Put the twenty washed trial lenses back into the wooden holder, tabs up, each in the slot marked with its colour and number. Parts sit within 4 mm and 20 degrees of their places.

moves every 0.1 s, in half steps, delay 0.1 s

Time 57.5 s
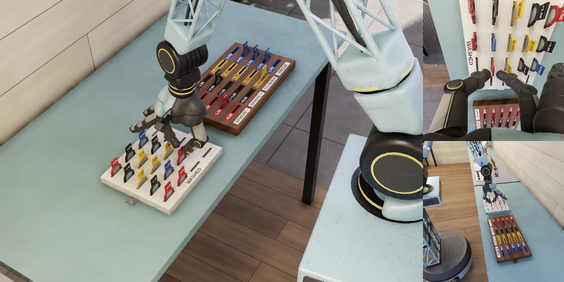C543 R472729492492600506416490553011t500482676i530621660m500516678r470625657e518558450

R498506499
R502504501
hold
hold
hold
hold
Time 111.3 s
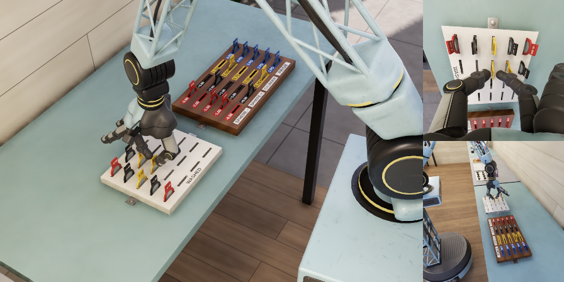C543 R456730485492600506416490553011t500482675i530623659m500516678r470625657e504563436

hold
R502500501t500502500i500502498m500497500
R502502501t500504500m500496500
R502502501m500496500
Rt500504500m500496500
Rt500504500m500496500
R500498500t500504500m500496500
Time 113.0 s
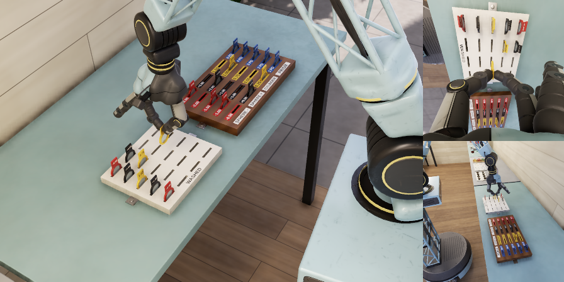C543 R464713496492600505416490553000t500487675i530609670m500509677r470611668e517555435

R562500589r500497502e511504547
R562500589r500496502e512504550
R562500589e513506551
R562498589e512506553
R562500589r500497501e512508553
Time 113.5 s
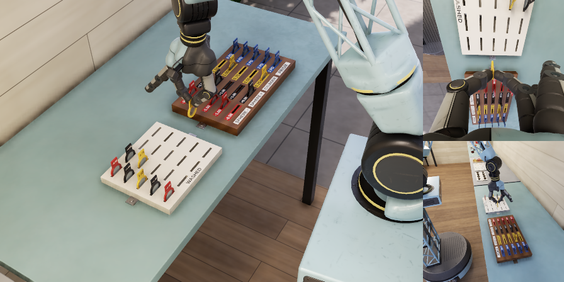C543 R481713520492600505416490553000t500487675i530608671m500509677r470602673e521555448

R562500589r500496502e512512553
R562500589e514514554
R562498589r500496502e514514554
R562500589e514516554
R562502589e515518555
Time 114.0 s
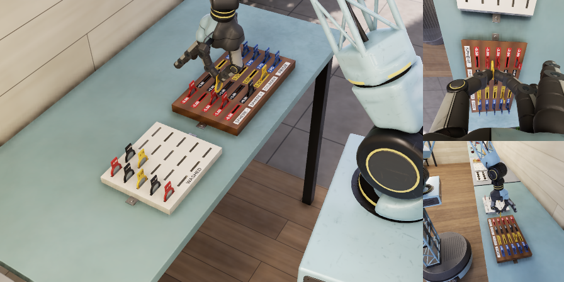C543 R498713545492600505416490553000t500487675i530608671m500509677r470598675e525559463

R562506589e513522558
R562514587r500498500
R560524582
R555530576
R543532562
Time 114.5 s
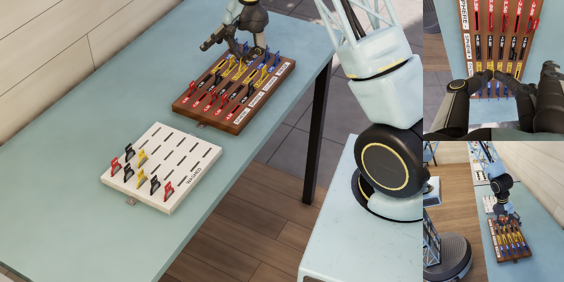C543 R514717568492600505416491553000t500487675i530608671m500509677r470595676e529566480

R531532547
R522526530
R512518517
R505510507
R500506500
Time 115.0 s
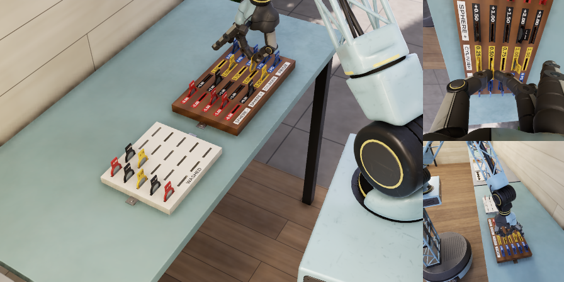C543 R521724578492600505416490553000t500487675i530608671m500509677r470595676e531573492

hold
R500502500
hold
hold
hold
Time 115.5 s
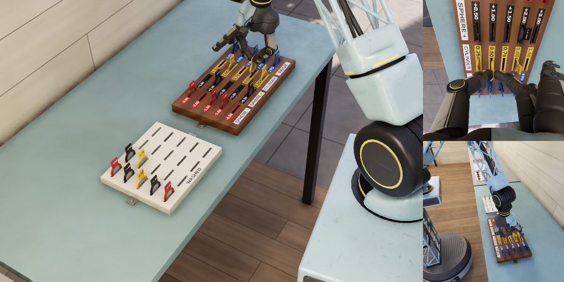C543 R521725578492600505416490553000t500487675i530608671m500509677r470595676e531573493

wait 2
R501502498
R501506498
R501512498
R500516500
R500518500
R500518500
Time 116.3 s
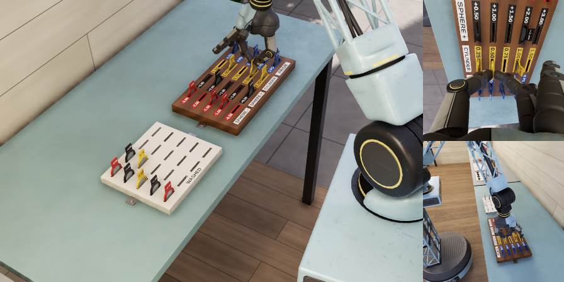C543 R521727578492600505416490553000t500487675i530608671m500509677r470595676e530574494

R500512500
hold
hold
hold
R500502500t500505498m500494498
Rt500500501m500499500
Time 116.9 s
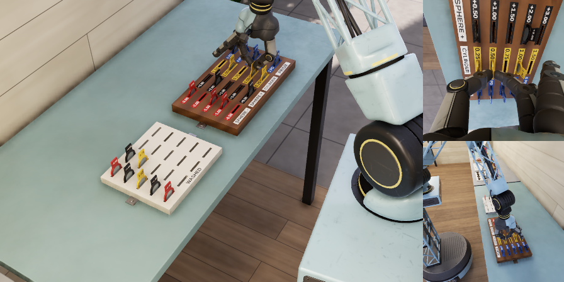C543 R521730578492600505416490553000t500487675i530608671m500509677r470595676e530575495

Rt500499500m500501500
hold
Rt500499499m500501499
Rt500498499i500501499m500501499r500502499
R500496500t500496500m500503500
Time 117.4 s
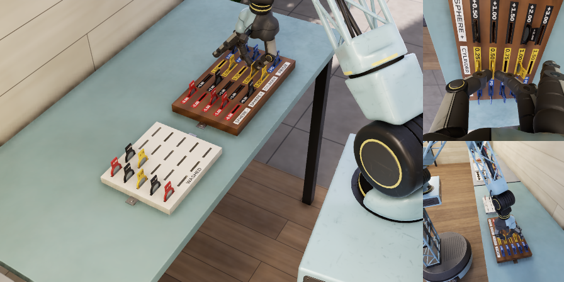C543 R521730578492600505416490553002t500486675i530608671m500511677r470595676e530576495

R500490497m500503500
R491484488t500498500i500507495m500503500r500510495e491490483
R480480477t500499500i500514490m500503500r500515492
R465478460m500502501r500521487
R455480444i500509493r500518488
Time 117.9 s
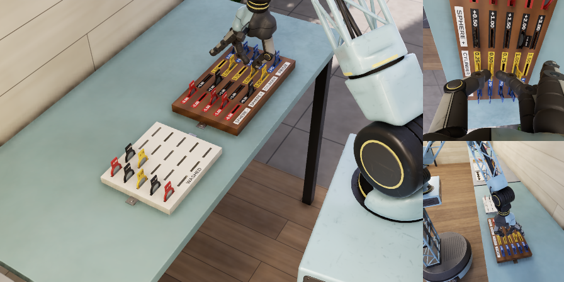C543 R518726574492599505416490553009t500482675i530611668m500515677r470606670e529574492

R441486429t500499501i500505496r500514490
R430490420i500505496
R429496416r500504497
R429498416e469484443
R429500416i500505495r500501499e468488444
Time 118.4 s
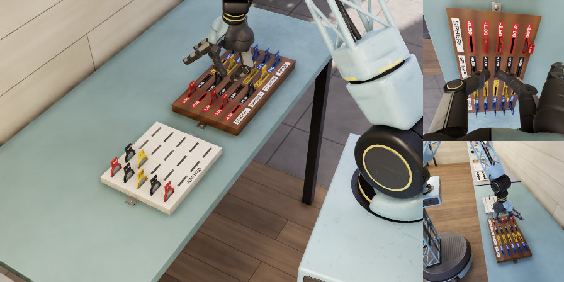C543 R501723554492600506416490553011t500481676i530620661m500516678r470624657e523567478

R429500416i500504496e470488444
R431500416i500504496e472490445
R430500415r500502498
R429500416
R429500416
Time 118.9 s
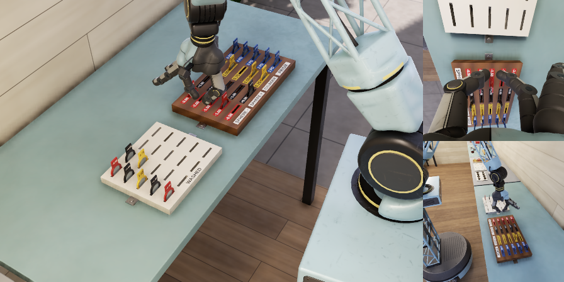C543 R482723531492600506416490553011t500481676i530620661m500516678r470623659e515563462

R430500415
R429500416
R430500417
R430502417e472504442
R435508421e469508445
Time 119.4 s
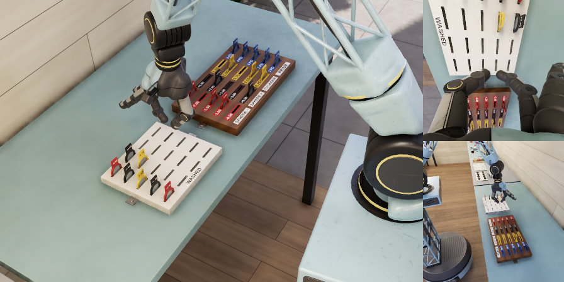C543 R463724508492600506416490553011t500481676i530620661m500516678r470623659e508563447

R440514428e469512455
R449520442
R462522455
R475520470
R487514485
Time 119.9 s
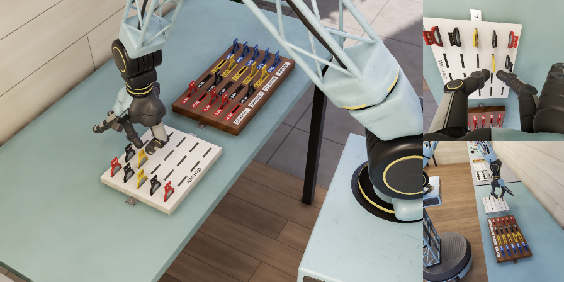C543 R449728492493600506416491553011t500481676i530620661m500516678r470623659e500566435

R495508493
R500506497
R500504500
hold
hold
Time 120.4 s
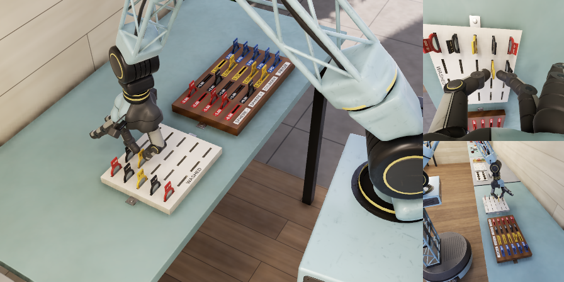C543 R448730490492600506416490553011t500481676i530620661m500516678r470623659e498567435

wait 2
Rt500504500m500496500r500502498
R500502500t500506500m500495500
Rm500495500
Rt500506500m500495500
Rt500506500m500495500
R500498500t500504498i500503497m500494497r500502498
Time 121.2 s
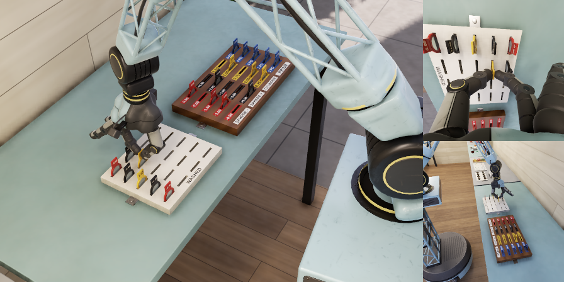C543 R448731490492600506416490553002t500486676i530620661m500511678r470622659e498568435

R500488500t500506496i500500499m500489494r500498501
R501476498t500508495i500496503m500484492r500494505
R503460500i500494505m500486494r500492506
R503448502t500509496i500495504m500486494r500494505
R509444512i500496503r500495503
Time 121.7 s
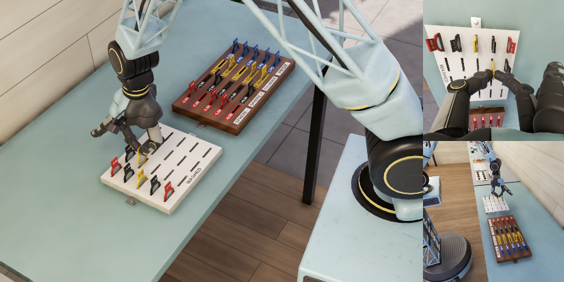C543 R448725490492600506416490553000t500488675i530613667m500509678r470614666e501565433

R517448524r500498501
R530460543
R542472560i500498501r500494503
R553486575e517496536
R560496585r500494504e513500545
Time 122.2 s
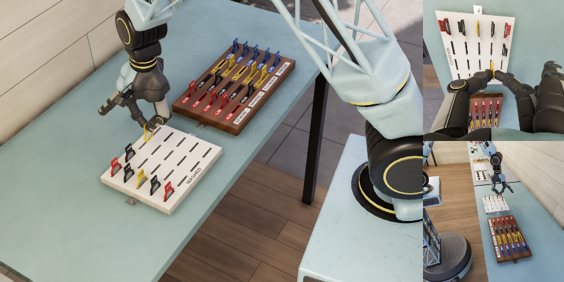C543 R454713499492600506416490553000t500488675i530609670m500509678r470608670e510559435

R562500589i500497502r500493503e512504553
R564500591i500495503e514504554
R563500588r500497501
R563500588i500498501r500496502
R565500589i500498501
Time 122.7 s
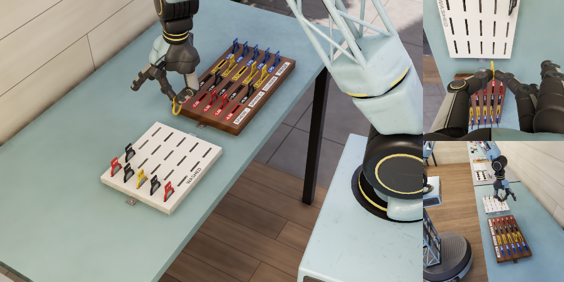C543 R471713523492600505416490553000t500488675i530604673m500509678r470598675e514559449

R565500589
R563500588
R562500587i500498501e511516551
R562498589
R562500589
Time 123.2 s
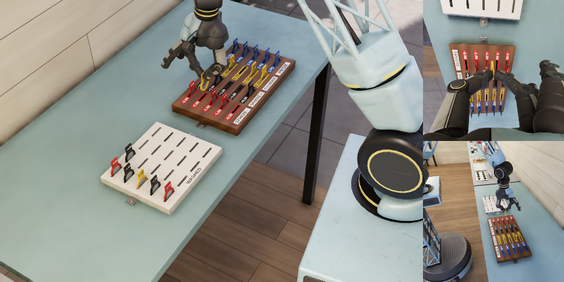C543 R488713547492600505416491553000t500488675i530602673m500509678r470595677e519562464

R563506588
R562514587i500498501
R560524582
R555530576e508538562
R545534563
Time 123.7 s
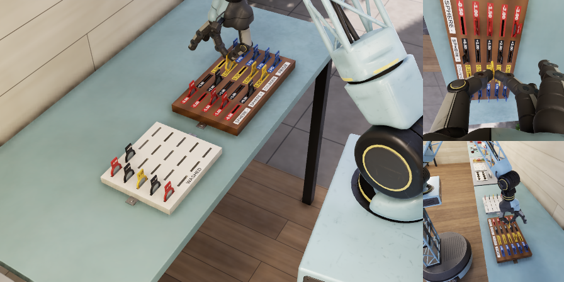C543 R505716571492600505416491553000t500488675i530600674m500509678r470595677e523569482

R533532546
R522526530
R512518517
R505510507
R502504501
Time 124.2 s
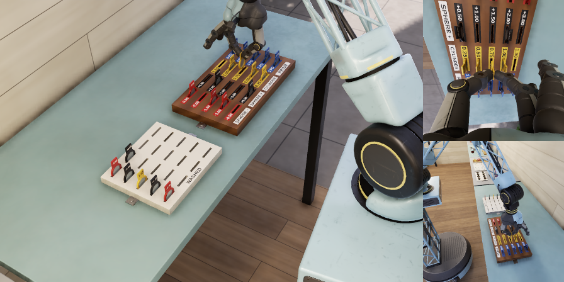C543 R513724582492600505416491553000t500488675i530600675m500509678r470595677e524577493

R500502500
R500502500
hold
hold
hold
hold
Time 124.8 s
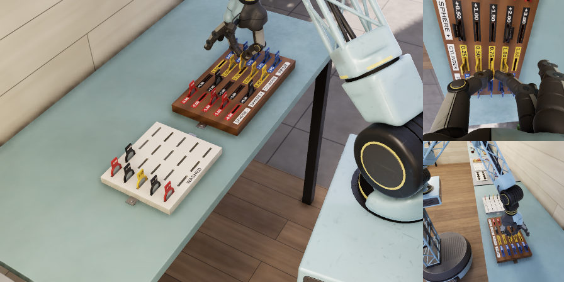C543 R513725583492600505416490553000t500488675i530600675m500509678r470595677e524577493

hold
R498504499
R498508499
R500514500
R500518500
R500520500
R500518500
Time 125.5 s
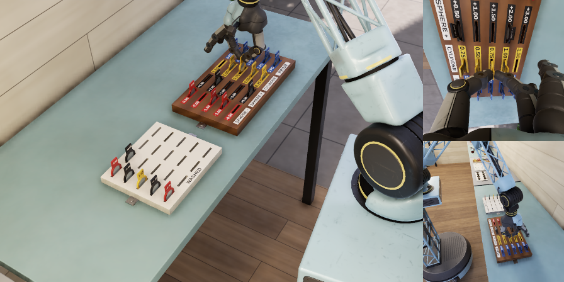C543 R513727582492600505416490553000t500488675i530600675m500509678r470595677e524579494

R500510500
hold
R500500500
hold
Rt500507498i500499500m500489496
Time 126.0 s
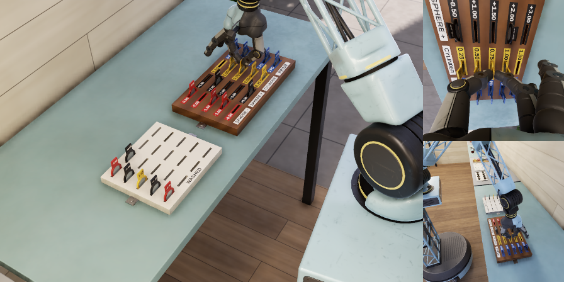C543 R513730582492600505416490553000t500488675i530600675m500509678r470595677e524580496

R500500500t500502499m500496499
Rt500499500i500501500m500501500
R500502500i500501500
Rm500501499
Rt500499500
Rt500497500m500503500
R500496500t500495500m500504500
R500490497m500503500
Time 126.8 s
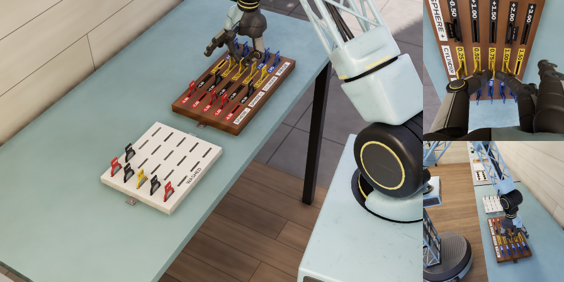C543 R513730583492600505416490553003t500486676i530600675m500512678r470595677e524580496

R491482488t500498500i500512492m500502500r500515492
R480478477t500499500i500514491r500520488
R465478460i500515490m500501500r500521487
R452482445i500515489r500516489
R440484430i500512491r500512491e469476445
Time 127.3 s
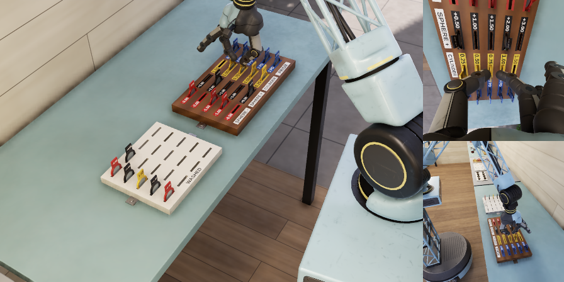C543 R509726578492600505416490553010t500482676i530612667m500515678r470612667e523576491

R432490419r500507494
R429496416i500504496r500503497
R430500417r500503497
R429500416
R427500415
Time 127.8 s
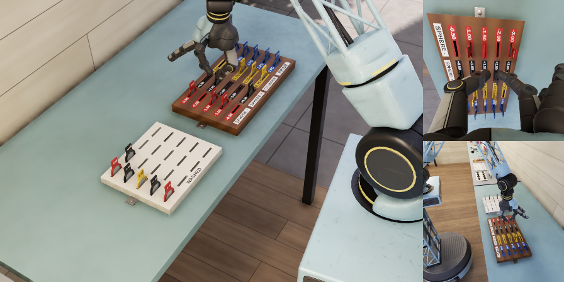C543 R491724557492600506416490553010t500482676i530623658m500516678r470621661e515570475

R430500415r500505496
R430498417e470494441
R430500417r500503497e468496440
R427500415
R429500416
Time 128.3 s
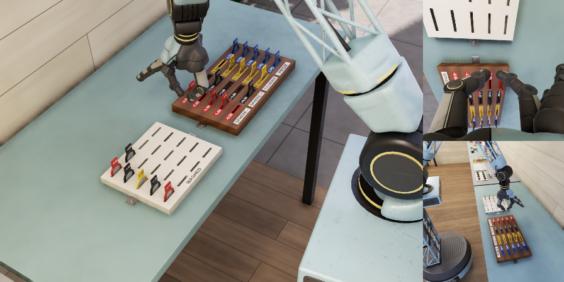C543 R472723534492600506416490553010t500482676i530624657m500516678r470625657e508567459

R430500417
R429500416
R429502419
R434508423e471510447
R439514429
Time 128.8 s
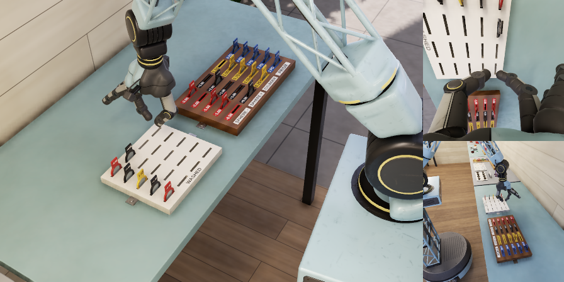C543 R452724511492600506416490553010t500482676i530624657m500516678r470625656e501567444

R448520439
R462522455
R477520472
R485514483
R495508493
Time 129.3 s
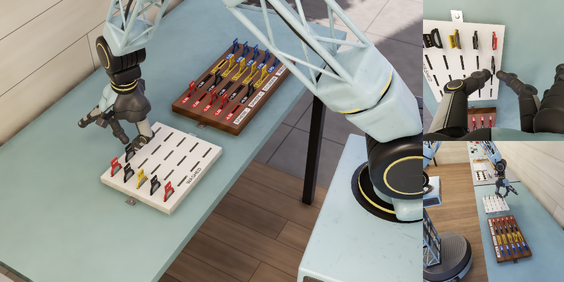C543 R440729497493600506416491553010t500482676i530624657m500516678r470625656e494571435

R498506499
hold
hold
R502500501
hold
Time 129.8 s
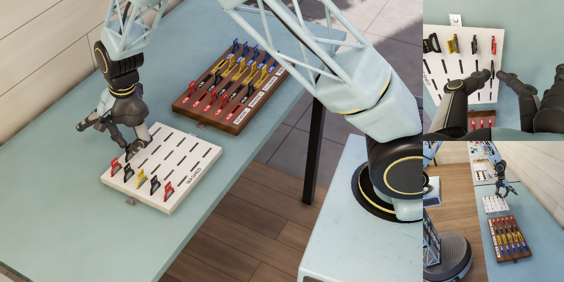C543 R439730496492600506416490553010t500482676i530624657m500516678r470625656e493572435

R500500500
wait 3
R500502500t500503500m500497500
Rt500505500m500496500
hold
Rt500505500m500496500
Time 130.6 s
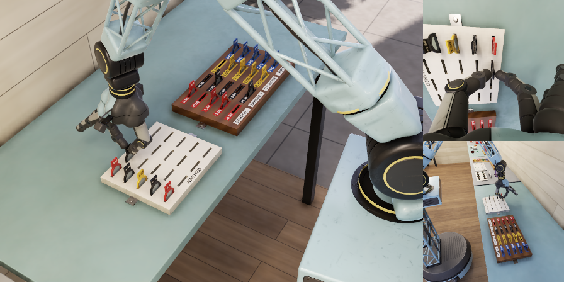C543 R439731496492600506416490553005t500485676i530624657m500513678r470625656e493572435

Rt500505500m500496500
R500498500t500505500m500496500
R500488500t500502499i500499501m500496498r500498502
R500474500t500505497i500496504m500490495r500493506
R500454500t500508495i500493506m500485492
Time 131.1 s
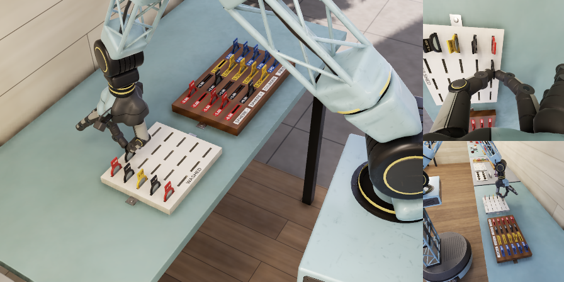C543 R439729496492600506416490553000t500488676i530624657m500511678r470624657e493572435

R502440501i500492506m500487494r500492506
R509436512t500509496i500492506m500486494r500492506
R517442526i500492506r500492506
R529456548i500492505r500492505e524484511
R539470564i500492505r500492505e517490524
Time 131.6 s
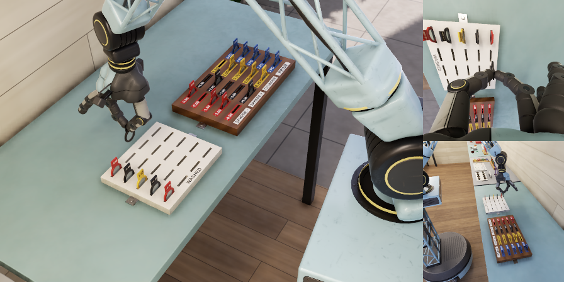C543 R441714500492599506416490553000t500489675i530613666m500510677r470612667e502565433

R550486579i500492505r500492505e514496541
R557496593i500492505r500492505
R560500598i500492505r500492505
R559500597i500491504r500493504
R557500596
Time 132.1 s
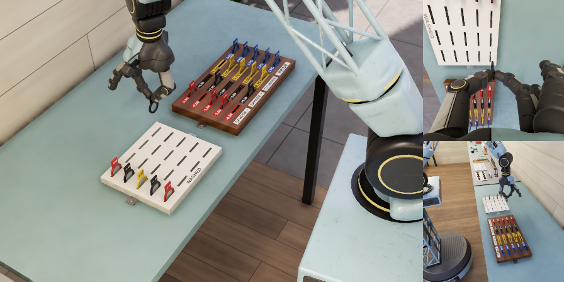C543 R456711523492600505416491553000t500489675i530601673m500510677r470601674e506564444

R559500597i500495502e508514557
R559500597e508516557
R560500595e510516559
R559498597e512516560
R558502594e512520563
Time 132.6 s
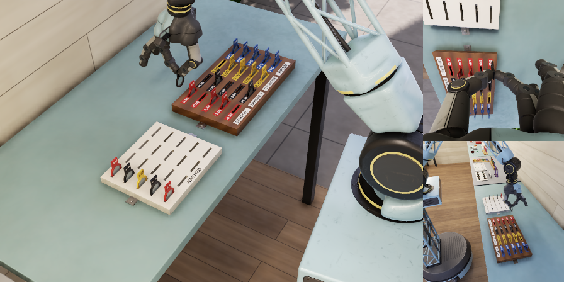C543 R472711549492600505416491553000t500489675i530595676m500510677r470598676e509567461

R554516590e511528564
R550532582e507534566
R541544568e500536561
R532548553e499536553
R523542533e499528537
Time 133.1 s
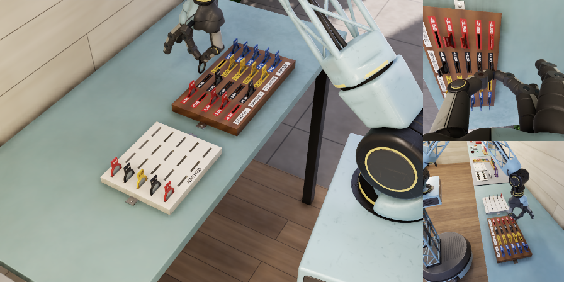C543 R485718571492600505416491553000t500489675i530595676m500510677r470597676e511575478

R512530517
R502516507
R500508503
hold
hold
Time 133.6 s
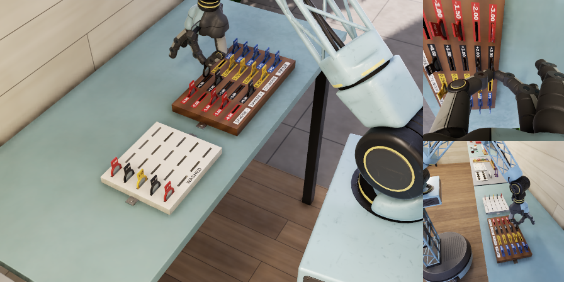C543 R487725575492600505416490553000t500489675i530595676m500510677r470597676e510580485

R501500498
hold
R500500500
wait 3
R500502500
R503506500
R503512500
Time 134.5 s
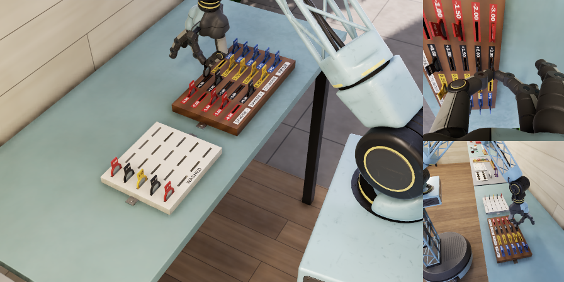C543 R487725575492600505416490553000t500489675i530595676m500510677r470597676e510580485

R500518500
R497520500
R500520500
R500512500
hold
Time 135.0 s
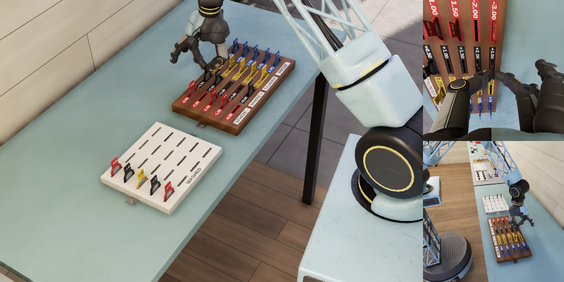C543 R487729575492600505416490553000t500489675i530595676m500510677r470597676e510582487

hold
hold
Rt500504498m500493497
R500500500t500501500m500499500
Rt500499500m500501500
Rt500499500
